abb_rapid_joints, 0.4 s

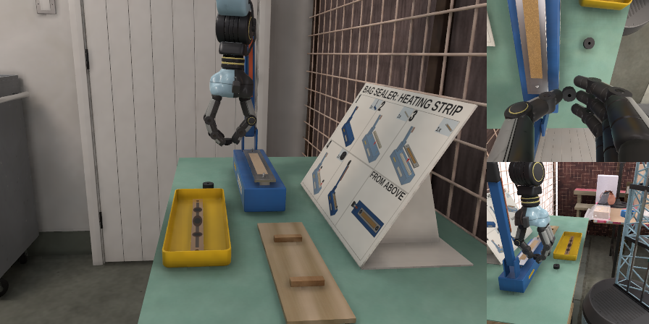R joints 4 64 16 97 -30 26 -109, 705 107 877, -4 3 -100, -77 64 6, 23, tips 0 -21 175, 30 19 177, 0 25 178, -30 18 177. Torso joints 733. Camera -19 -658 1094, 69 67 -27, 70 -71 2
MoveAbsJ [3.9,63.7,16.3,97.2,-29.8,25.6,-108.7], vmax, fine, tool0;
g_MoveTo 23.3;
Set_thumb [0.0,-21.4,174.8];
Set_index [30.3,18.8,177.2];
Set_middle [0.0,25.2,178.4];
Set_ring [-30.3,18.4,177.2];
Set_torso [733.1];

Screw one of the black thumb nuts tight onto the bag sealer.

MoveAbsJ [8.9,66.5,18.5,90.1,-30.1,30.8,-114.1], vmax, fine, tool0;
g_MoveTo 8.3;
Set_thumb [0.0,-17.9,173.6];
Set_index [30.3,18.6,177.3];
Set_middle [0.0,18.3,176.4];
Set_ring [-30.3,18.2,177.3];
